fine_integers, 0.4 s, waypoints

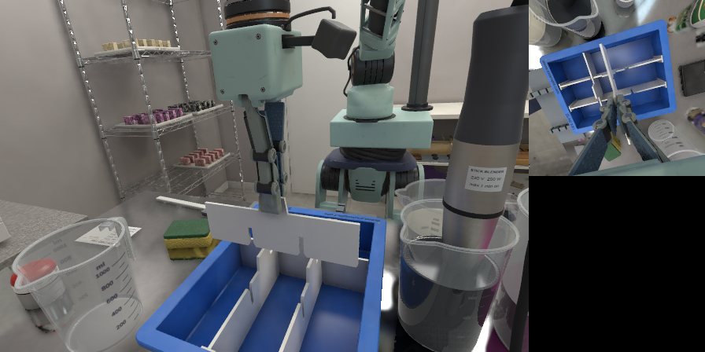R 651 -64 185, -1 -1 -100, 100 -1 -1, 3. Base. Camera 931 62 334, -84 -40 -37, -40 91 -9
65065,-6437,18465,22305,22114,-271,282,0,0,0

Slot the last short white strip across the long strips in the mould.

68778,-5880,17879,22255,22064,-104,1,-11,5,-1
